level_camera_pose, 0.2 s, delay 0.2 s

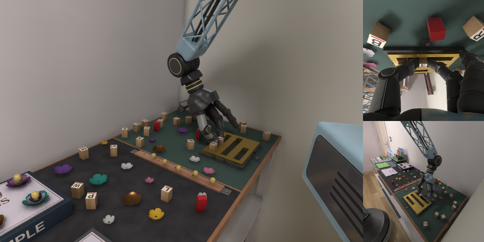R 150 352 754, 49 85 -20, 52 -10 85, 19, tips 0 -22 176, 30 95 176, 0 19 178, -30 95 176. Base. Camera 394, 2 37 93, 100 -6 0
R537588439549585480552490585019t500500500i500500500m500500500r500500500 B500500500

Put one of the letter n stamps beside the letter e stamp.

R537588439549585480552490585024t500497500i500512494m500503500r500512494
